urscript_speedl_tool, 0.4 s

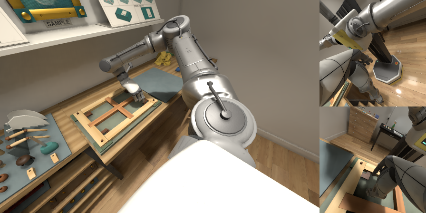R -127 450 505, 11 98 13, 70 2 -71, 28, tips 14 21 134, 17 82 135, 7 47 80, -11 43 71. L -424 286 -198, 0 100 0, -100 0 -9, 104, tips 9 10 133, 25 -112 135, 6 -113 135, -11 -113 131. Base. Head -50 46. Camera 504, 0 72 70, 100 0 0

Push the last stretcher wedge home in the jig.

speedl(in_tool([0.046, 0.152, -0.129, -0.08, -0.18, 0.50]), a=5) # right
rq_move(159) # right
set_thumb([-0.002, -0.011, -0.002]) # right
set_index([-0.001, 0.009, -0.001]) # right
set_middle([0.000, 0.000, 0.000]) # right
set_ring([0.000, 0.000, 0.000]) # right
speedl(in_tool([0.000, 0.000, 0.000, 0.00, 0.00, 0.00]), a=5) # left
rq_move(0) # left
set_thumb([0.000, 0.000, 0.000]) # left
set_index([0.000, 0.000, 0.000]) # left
set_middle([0.000, 0.000, 0.000]) # left
set_ring([0.000, 0.000, 0.000]) # left
set_base([0.000, 0.000, 0.000])
set_head([0.00, 0.00])
